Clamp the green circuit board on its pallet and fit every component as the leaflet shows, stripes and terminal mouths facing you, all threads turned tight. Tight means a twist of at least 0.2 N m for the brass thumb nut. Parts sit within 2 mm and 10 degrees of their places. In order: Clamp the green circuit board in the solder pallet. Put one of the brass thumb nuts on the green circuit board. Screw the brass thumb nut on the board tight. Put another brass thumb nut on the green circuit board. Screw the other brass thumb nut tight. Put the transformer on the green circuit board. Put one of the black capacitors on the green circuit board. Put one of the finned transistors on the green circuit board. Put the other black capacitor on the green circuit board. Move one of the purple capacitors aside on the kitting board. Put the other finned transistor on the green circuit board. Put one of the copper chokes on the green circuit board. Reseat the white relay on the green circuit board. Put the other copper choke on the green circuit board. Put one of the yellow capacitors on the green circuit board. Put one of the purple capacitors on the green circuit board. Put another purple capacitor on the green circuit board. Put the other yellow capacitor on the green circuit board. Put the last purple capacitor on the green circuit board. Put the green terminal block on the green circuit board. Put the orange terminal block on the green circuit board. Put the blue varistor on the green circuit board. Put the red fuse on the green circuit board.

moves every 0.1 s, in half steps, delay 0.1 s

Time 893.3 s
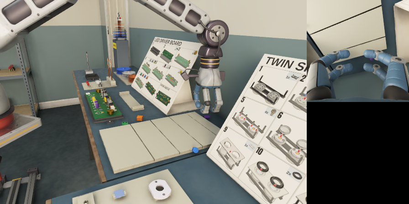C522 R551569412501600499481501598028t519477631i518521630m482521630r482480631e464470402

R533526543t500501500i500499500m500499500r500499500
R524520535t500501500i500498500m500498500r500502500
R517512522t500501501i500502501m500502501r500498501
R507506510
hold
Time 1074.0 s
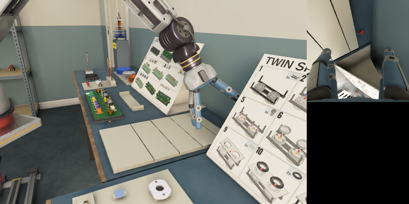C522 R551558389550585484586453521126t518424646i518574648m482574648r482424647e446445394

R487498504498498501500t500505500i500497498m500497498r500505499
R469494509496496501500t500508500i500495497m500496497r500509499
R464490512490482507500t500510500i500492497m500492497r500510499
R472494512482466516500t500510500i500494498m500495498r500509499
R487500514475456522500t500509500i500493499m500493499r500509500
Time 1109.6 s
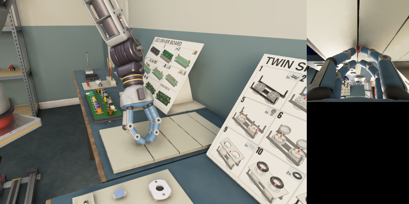C522 R497572372520587455591501542007t518490647i518513647m482511647r482490647e436436396

Rt501500500i500499500m500494500r500506500
Rt500504498i500494498m500496498r500504498
Rt500510495i500486494m500489494r500511494
Rt500515493i500479490m500482490r500518489
Rt500515492i500477488m500481489r500519488
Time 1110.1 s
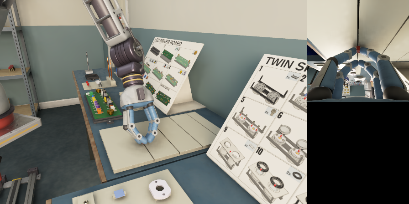C522 R497572372520587455591501542004t518491647i518511647m482506646r482494646e436436396

R498488501t500515493m500481490
R499462502i500478489r500519490
R488440518t500510496i500484493m500487494r500513494
R469434546t500506497i500489496m500493497r500507497
R450450574t500507497r500508497
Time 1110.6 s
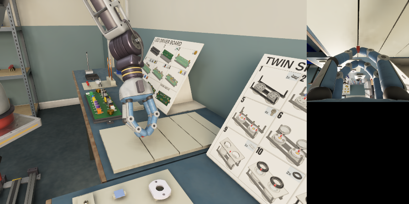C522 R495563375520587455591501542003t518492647i518511647m482506646r482495646e427430398

R438474595i500488495m500491496r500509496
R430494605500502500500t500510496i500486494m500489495r500512495
R427500610t500511495i500483492m500487493r500514493
R425502609t500512494i500481491m500485492r500516492
R427502608t500514493i500479490m500483491r500517491
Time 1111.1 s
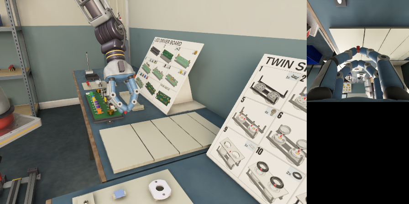C522 R477558401520587454591501542003t518492647i518511647m482506645r482495646e415425410

R427502610t500515492i500477488m500481490r500519489
R427502610t500515493
R427502610502502499500
R427502610
R427502610
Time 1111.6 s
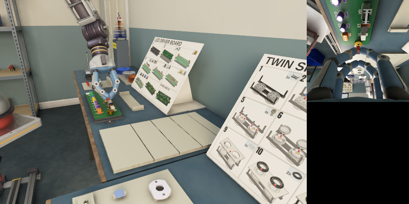C522 R457558429521586454591500541002t518492646i518511647m482506645r482495645e405425424

R427502610
R430502605
R435504600
R446514586
R457528568
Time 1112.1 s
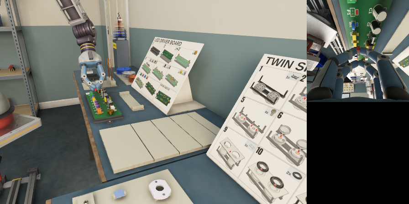C522 R439559456521586454591500541002t518492646i518511647m482506645r482495645e398429438

R471538544
R485542521t500510495i501484493m500487494r500513494
R496532507t500506497i501489496m500492497r500507497
R501516502i501489496
Rt500507497i501489495
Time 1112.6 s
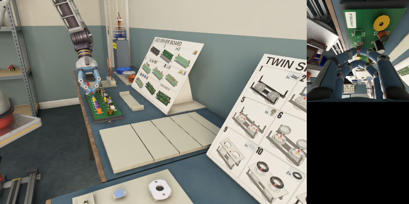C522 R434567464521586454591500541003t518492647i518511647m482506646r482495646e398434446

Ri501489495
hold
hold
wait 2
R500502500500502500500
R502504499
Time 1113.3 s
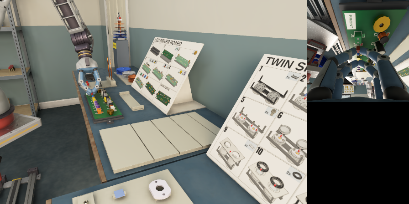C522 R434568464520587454592500540003t518491647i518511647m482506646r482495646e399434446

R502506499
R500506500
R500506500
R500506500
R500506500
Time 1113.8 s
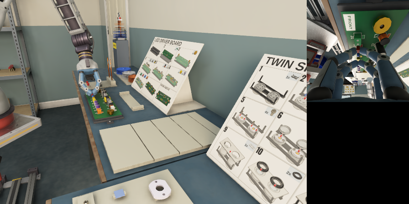C522 R434569464520587454592500540003t518491647i518511647m482506646r482495646e399435447

R500506500
R500506500
R500506500
R500506500
R500500500t500508497i501487495m500490496r500510496
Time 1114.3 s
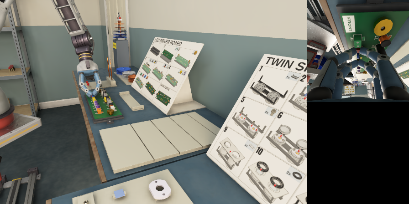C522 R434570464520587454592500540003t518492647i518511647m482506646r482495646e400435448

Rt500509496i501487494m500490495r500510495
Ri501487494
Ri501487494
Ri501487494
Ri501487494
Rt500506498i501491497m500493497r500507497
Rt500501499i500498499m500498499r500502499
Rt500499500i500501500m500501500r500499500
hold
Rt500499500i500501500m500501500r500499500
Ri500501500
Rt500496500i500504500m500503500r500497500
Rt500494500i500506500m500506500r500493500
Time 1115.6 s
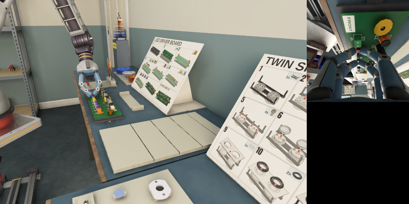C522 R434570464520587454592500540007t518489647i518513647m482508646r482493646e400435448

hold
Ri500503500m500505501r500495501
R500498500i500501500
R500492500r500498500
R500484500i500499500m500501500
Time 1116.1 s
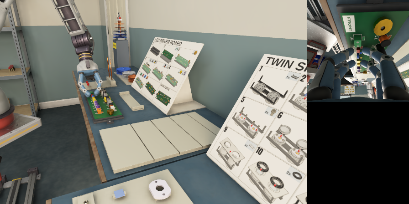C522 R434569464520587454592500540018t518484647i518518647m482515647r482485647e399435447

R500474500t500501500
R500472500i500498500
R500482500i500498500
hold
hold
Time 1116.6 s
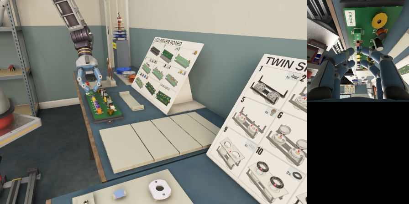C522 R434565464520587454592500540015t518485647i518516647m482515647r482485646e398432444

R500476500t500498500i500502500m500502500r500498500
R500454500501498502500t500494500i500506500m500506500r500494500
R499444496505482511500t500491500i500509500m500509500r500491500
R500448492510466522500t500489500i500511500m500511500r500489500
R498452486513454530500t500489500i500511500m500511500r500489500
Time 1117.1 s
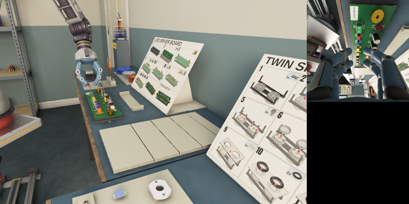C522 R434554463518590460586505551032t518475647i518524647m482524647r482476646e394426434

R497462482513446532500t500489500i500511500m500512500r500488500
R496470480515442529500t500489500i500512500m500512500r500488500
R495476476513442525500t500489500i500512500m500512500r500488500
R492482473511442524500t500489500i500512500m500512500r500488500
R492486471512440521500t500489500i500512500m500512500r500488500
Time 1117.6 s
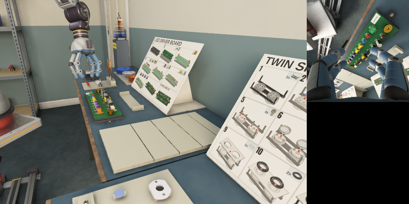C522 R432547458510597478547515587067t518458647i518541647m482541647r482459647e389419416

R492492471511440518500t500489500i500512500m500511500r500489500
R491496469511440516500t500489500i500511500m500511500r500489500
R489498468512440513500t500489500i500511500m500511500r500489500
R489500468512442511500t500489500i500511500m500512500r500488500
R489502468510446507500t500489500i500512500m500512500r500488500
